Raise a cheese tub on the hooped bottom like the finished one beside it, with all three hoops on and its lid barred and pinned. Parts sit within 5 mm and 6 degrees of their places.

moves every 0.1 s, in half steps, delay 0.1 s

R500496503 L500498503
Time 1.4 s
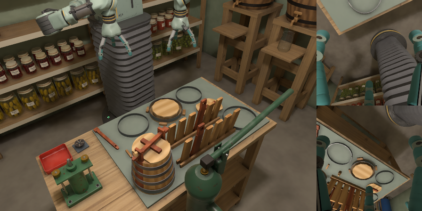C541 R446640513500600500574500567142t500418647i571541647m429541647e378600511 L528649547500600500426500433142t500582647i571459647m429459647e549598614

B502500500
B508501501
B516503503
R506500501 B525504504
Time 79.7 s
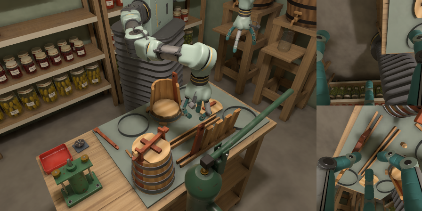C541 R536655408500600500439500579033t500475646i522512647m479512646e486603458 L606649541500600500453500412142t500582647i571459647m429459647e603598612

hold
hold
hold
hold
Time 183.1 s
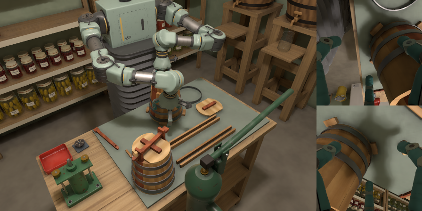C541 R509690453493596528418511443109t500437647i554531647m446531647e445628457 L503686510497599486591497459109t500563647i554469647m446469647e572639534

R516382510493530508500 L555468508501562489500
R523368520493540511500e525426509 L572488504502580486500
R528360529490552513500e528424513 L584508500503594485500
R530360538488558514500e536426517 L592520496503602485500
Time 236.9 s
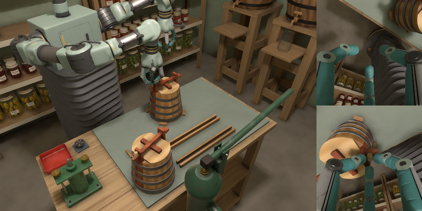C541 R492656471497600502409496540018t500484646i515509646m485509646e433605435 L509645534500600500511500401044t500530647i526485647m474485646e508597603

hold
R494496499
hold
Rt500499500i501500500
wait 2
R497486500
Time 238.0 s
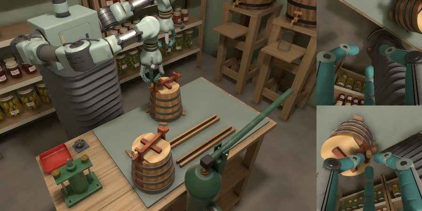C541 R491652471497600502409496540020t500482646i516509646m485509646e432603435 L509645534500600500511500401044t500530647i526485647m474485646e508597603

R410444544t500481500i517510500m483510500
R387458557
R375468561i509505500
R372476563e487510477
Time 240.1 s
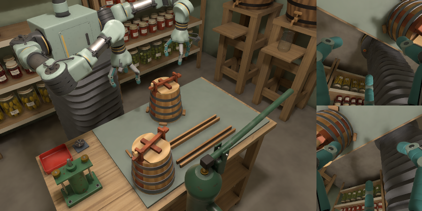C541 R463656472507599510409502541109t500437646i554531647m446531647e417612414 L525658522489599495511497401107t500562647i553469647m447469647e513600595

R580584457512500483500 L532572398490500516500
R583582473510500484500e501582507 L515572399491500515500
R579578483509500485500 L499572406492500512500
R564572497 L489568425493500508500
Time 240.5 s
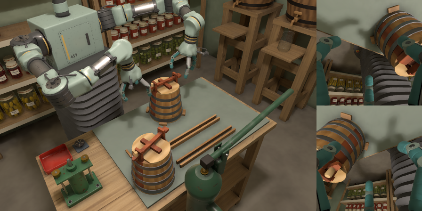C541 R477670465515597517409507542109t500437647i555532647m446531647e414627412 L531670506479597491512493401110t500563647i554468647m446468647e519606578

R549564504504502492500 L484562444e511530446
R532550508 L483548465497500502500
R517534509 L484534480
R508518507 L488518489
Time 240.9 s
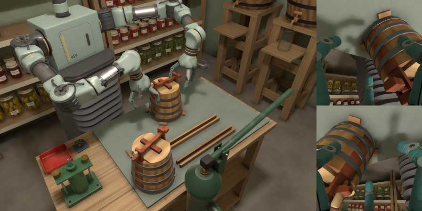C541 R484678466518597519410509542109t500437647i555532647m446531647e416633415 L529678499477597489512491401110t500563647i554468647m446468647e520610572

R501508502
hold
hold
hold
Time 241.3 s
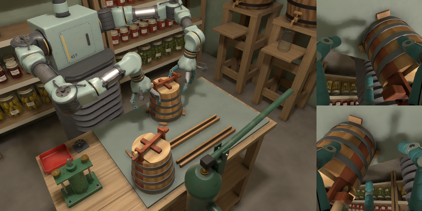C541 R485680466519596519410509543109t500437647i555532647m446531647e416635416 L528680498477597488512491401110t500563647i554468647m446468647e520611571

R500498503 L493498498
R504498505 L489498496
R510498510 L484498492
R514498512 L480496488
R516496513 L477496487
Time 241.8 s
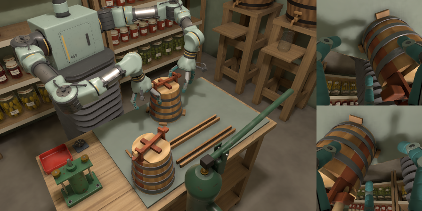C541 R486680467519596519410509543109t500437647i555532647m446531647e418635417 L527681497477597488512491401110t500563647i554468647m446468647e520611570

R517496512 L479496486
R513496510 L481496489
R510496510500498500500 L484496490
R506494508 L487494493501500502500
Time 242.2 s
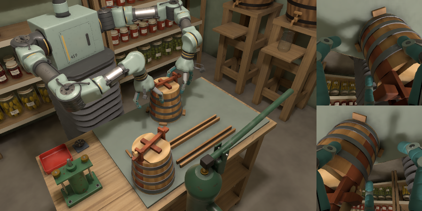C541 R488680468518596519410509543109t500438647i555532647m447533647e420634419 L525680495477597488512491401109t500562647i554468647m446467647e520611569

R505492506503498500500m498498500 L488492494502500503500m499502500
R502488506504498502500t500498500m497497500 L488490497504502505500t500502499m498503500
R502486506505498503500 L488486497505502506500
R501484507505498503500t500497500m496496500 L489486499505502506500t500503499m497504500
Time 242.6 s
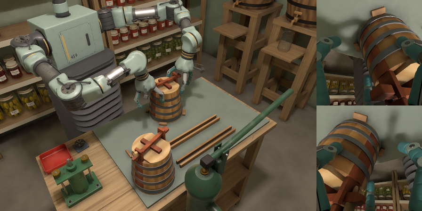C541 R489680469518597519410508543108t500439647i555532647m448534647e420634419 L525680495476597489513492401108t500561647i554468647m447466647e520611569

R501486507507498502500t500496500m496495500 L490486497507502505500m496505500
R501488507m495495500 Lt500503500
Rm495494500 Lt500503500m496506500
R502494506503498500500t500496500m494494500 Lm496506500
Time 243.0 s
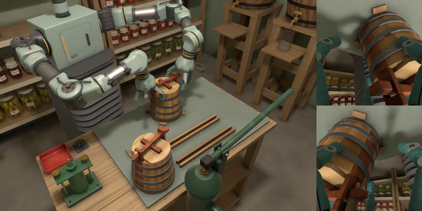C541 R489679469515596522410505543109t500438647i555532647m448534647e420633419 L524679495474596492514495401109t500562646i554468647m447466647e520610567

Rm494493500 Lt500503500m495506500
Lt500503500m495506500
Rm493493499 Lt500503500m495506500
Rt500497499m493493499 Lt500503500m495507500
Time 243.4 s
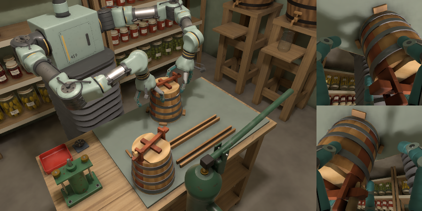C541 R489678469515596523410503543110t500437647i555532647m447533646e421633420 L525678495474596493514496401109t500563646i554468647m447468647e520609567

Rm493492499
Rm493492499 Lm494507499
R499494506
Rm492492500 L489496496500502503500m493507499
R498494504 L490496497
R497494502500498500500m493492500
R498498501t500498500 L492500499500502503500m493507500
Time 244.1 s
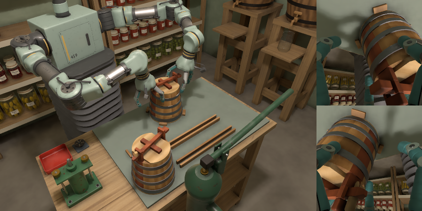C541 R489678469514596523410503543111t500436646i555532647m445532647e420633419 L525678495473596493513496401110t500564646i554468647m447468646e520609567

R498502501 L492504499m493507500
R500506503m494493499 L493506498m493506500
R500506503 L492508496t500500501
R500504503502500499500t500500501 Lm493505499
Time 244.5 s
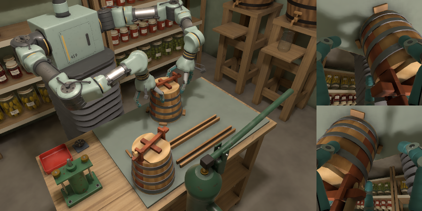C541 R488679469514596523409503542111t500435646i555532647m445530647e420633419 L525679495473596493513496401111t500565646i554468647m445469647e520610566

R500502503m495494499 L492502496
Rt500501501 L490500497501500502500
R498500501t500501500 L493500498t500499499
R488500494m496495500 L503500508
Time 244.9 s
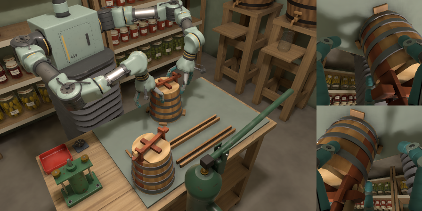C541 R488679469514596523410503542112t500435647i555532647m444530646e420634419 L525680495472596493513496401111t500564647i554468647m445469647e520610566

R477500487t500502500 L512500516m494505499
R474500487t500502500 L514498517
hold
Rm503502501 L505496506m502498500
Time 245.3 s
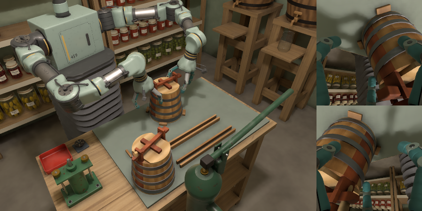C541 R486680467514596524409503542111t500437647i555532647m440526646e418634417 L527680497472596493513497401112t500564646i554468647m439474646e520610567

Rm505505501 Lm505495501
Rm505505500 Lm505495501
Lm504497501
Lm502499500
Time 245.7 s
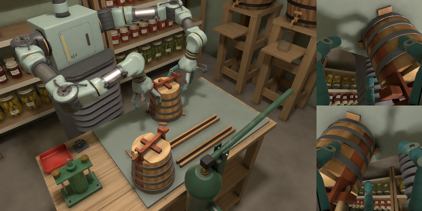C541 R485680467514596524410503542110t500437647i555532647m445531647e417634417 L527680497472596493513497401111t500563646i554468647m444469647e520610567

R494500502499504498500m500501500 L498500497500504500500
R492504506499508498500 L501504494497508500500
R488512514496516495500 L504512486496516501500
R483520521495524494500 L511520481492524503500
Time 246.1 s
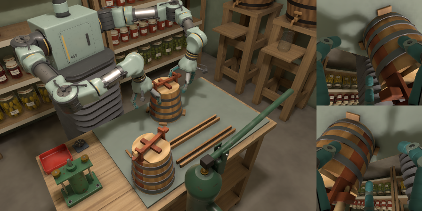C541 R485680467515596523410504544110t500437647i555532647m445531647e417635417 L528681497472596493510496401110t500563646i554468647m445469647e520611567

R480526526495532491500 L514526476491530505500
R477530529495536491500 L517530474491534505500
R478530530496536488500 L518530471490536503500
R478530530496536488500 L518530471490536503500
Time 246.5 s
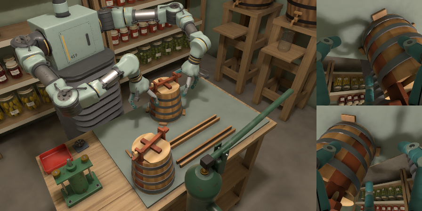C541 R482685471523596516420509560110t500437647i555532647m445532647e416641417 L530685493468595494493491401110t500563646i554468647m445469647e521614560

R478530530497536487500 L516530472488536504500
R480528529497534487500e496528508 L516528475488532504500
R481524525498528488500e498514504 L511524478490528503500
R486516518499520493500e501502502 L508516484493520501500
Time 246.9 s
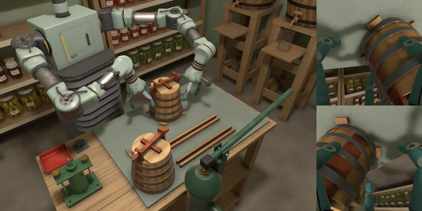C541 R480689475531594510432515571110t500437647i555532647m445532647e415645418 L533690489465593494478486404110t500563646i554468647m445469647e520617554

R490508510501512494500e500498500 L503508490
R494502505 L502502496497506500500
L499498498
hold
